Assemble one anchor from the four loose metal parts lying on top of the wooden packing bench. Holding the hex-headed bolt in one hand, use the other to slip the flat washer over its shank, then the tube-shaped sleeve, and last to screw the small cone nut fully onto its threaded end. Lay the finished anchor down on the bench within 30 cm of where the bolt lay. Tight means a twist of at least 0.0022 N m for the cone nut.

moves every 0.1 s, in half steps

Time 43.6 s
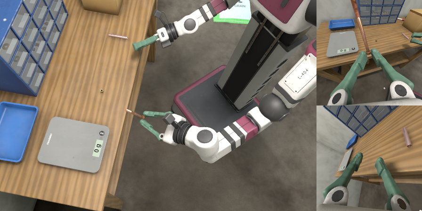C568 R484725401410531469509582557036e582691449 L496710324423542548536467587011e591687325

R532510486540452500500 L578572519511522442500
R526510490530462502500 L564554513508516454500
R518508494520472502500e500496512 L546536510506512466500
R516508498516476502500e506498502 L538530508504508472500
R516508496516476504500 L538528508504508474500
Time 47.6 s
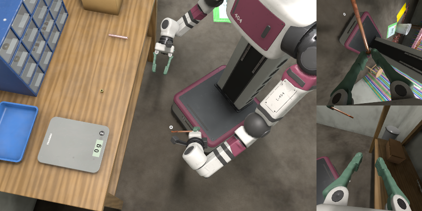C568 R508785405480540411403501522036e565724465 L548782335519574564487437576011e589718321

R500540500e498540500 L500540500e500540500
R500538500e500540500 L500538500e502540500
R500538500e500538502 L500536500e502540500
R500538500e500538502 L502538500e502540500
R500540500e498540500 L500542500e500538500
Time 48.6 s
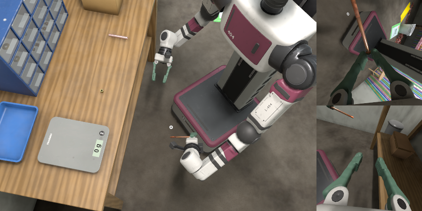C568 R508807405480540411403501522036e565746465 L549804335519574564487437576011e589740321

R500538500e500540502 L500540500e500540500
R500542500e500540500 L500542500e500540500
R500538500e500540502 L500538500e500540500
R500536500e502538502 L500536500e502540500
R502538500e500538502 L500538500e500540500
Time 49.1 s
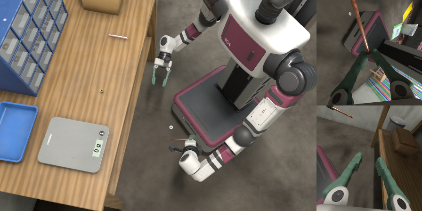C568 R508818405480540411403501522036e565757465 L549815335519574564487437576011e589751322

R500540500e500540500 L500540500e500538500
R500538500e500540500 L500538500e500540500
R500540500e498540500 L500540500e500540500
R500540500e500540500 L500538500e500540500
R500540500e500540500 L500538500e500540500
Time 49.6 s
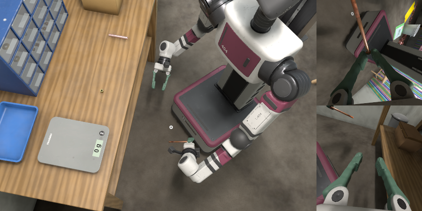C568 R508829405480540411403501522036e565768465 L548826335519574564487437576011e589762321

R500538500e500540502 L500540500e500540500
R500536500e502540502 L500538500e502540500
R500532500e502538504 L500532498e504542500
R500526500e504534506 L500526500e506540500
R500520500e502524504 L500518500e502528500
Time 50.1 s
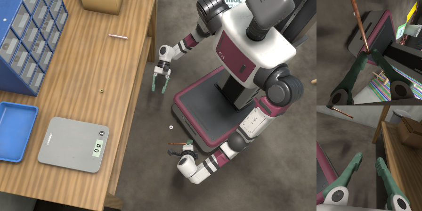C568 R508838405480540411403501522036e566779466 L549835335519574564487437577011e590774322

R502512500e500514502 L500512500e500514500
R502506502
hold
R500502500
hold
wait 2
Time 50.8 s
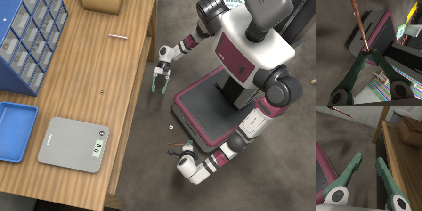C568 R509839405480540411403501522036e566781466 L549836335519574564487437576011e590775322

R500504500 L500504500
R500510500e498512500 L500510500e500510500
R500520500e500522502 L500518500e502522500
R500526500e500528502 L500526500e502530500
R500534500e500534502 L500534500e500534500
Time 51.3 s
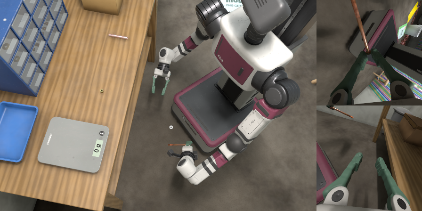C568 R509844405480540411403501522036e566785466 L549842335519574564487437576011e590779322

R500542500e498540500 L500542500e498538500
R500548500e496542496 L500548500e496540498
R500550500e494542494 L500550500e496538498
R500544500e498540498 L500544500e498538500
R500538500e500538502 L500538500e500540500
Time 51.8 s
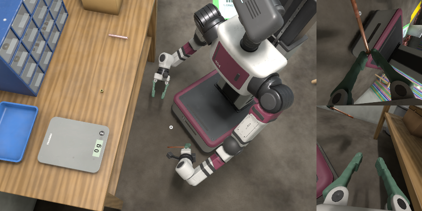C568 R509857405480540411403501522036e565796465 L548854335519574564487437576011e589790321

R500538500e500538502 L500538500e500540500
R500538500e500540500 L500540500e500540500
R500540500e498540500 L500540500e500540500
R500540500e500540500 L500538500e500540500
R500540500e498540500 L500540500e500540500
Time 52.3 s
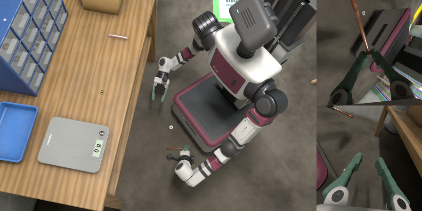C568 R509868405480540411403501522036e565807465 L549865335519574564487437576011e589801321

R500538500e500540500 L500540500e500540500
R500536500e500540502 L500538500e502540500
R500540500e498540500 L500540500e500540500
R500542500e498540500 L500540500e500540500
R500538500e500540500 L500536500e502540500
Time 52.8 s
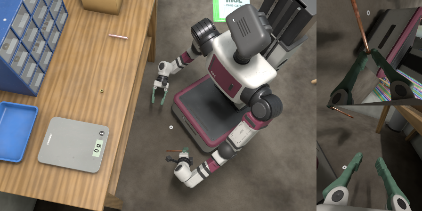C568 R509879405480540411403501522036e565818465 L548877335519574564487437576011e589812321

R500536500e500538502 L500536500e502540500
R500540500e498540500 L500540500e500538500
R500540500e498540500 L500540500e500538500
R500536500e500538502 L500536500e500540500
R500538500e500538502 L500538500e500540500
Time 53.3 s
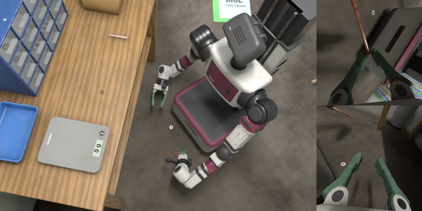C568 R509890405480540411403501522036e565829465 L549887335519574564487437576011e589823321

R500540500e498540500 L500540500e500540500
R500540500e498540500 L500540500e500540500
R500538500e500540500 L500538500e500540500
R500536500e500538502 L500536500e500540500
R500538500e500538502 L500538500e500538500
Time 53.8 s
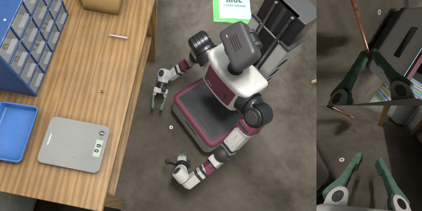C568 R509901405480540411403501522036e565840465 L549898335519574564487437576011e589834321

R500538500e500538500 L500538500e500538500
R500538500e500538500 L500538500e500538500
R500538500e500538500 L500538500e500538500
R500538500e500538500 L500538500e500538500
R500532500e502538504 L500532500e502540500
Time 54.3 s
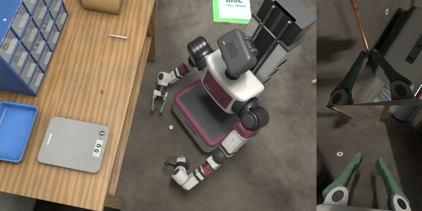C568 R508911405480540411403501522036e565851465 L549909335519574564487437576011e589845322

R500526500e506536508 L500524500e506542500
R500518500e504524506 L500516498e504530500
R500508500e500510502 L500508498e500510498
L500504500
hold
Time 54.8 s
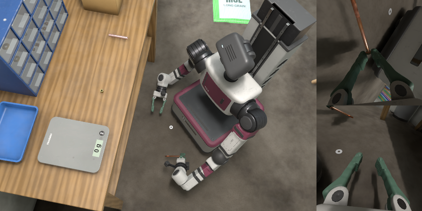C568 R508914405480540411403501522036e566856466 L549912335519574564487437576011e590851322

hold
hold
R504502494502490502500
R506502490502478504500
R506502486502468504500
R510504482504460506500
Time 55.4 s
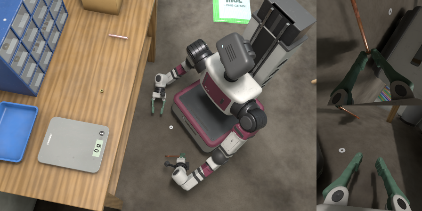C568 R510915403492541409400498508036e560857466 L549912335519574564487437576011e590851322

R518506478508448508500
R524506478510440508500
R528506476510438506500
R530506476510436506500
R530504474510436504500
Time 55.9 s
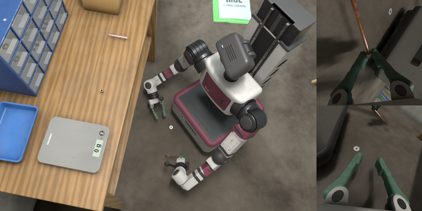C568 R516916397537549421411493454036e542858459 L549912335519574564487437577011e590851322

R528502476510436504500
R528500478510436502500
R528502482512436502500
R530508484514436504500
R530514488516438504500
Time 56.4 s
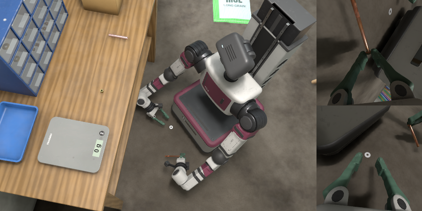C568 R524918391572557461454498411036e527856441 L549912335519574564487437577011e590851322

R530520490516446506500
R526520494514456508500
R518516498512466508500
R512512498508476506500
R506506498504488502500
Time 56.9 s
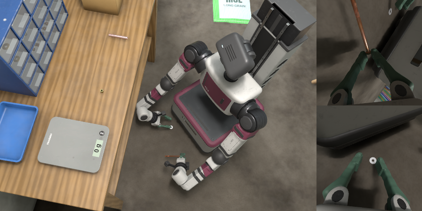C568 R530922390577564498491508401036e523853426 L549912335519574564487437576011e590851322

hold
R500500500
hold
R502502500
R506506502
R512510504
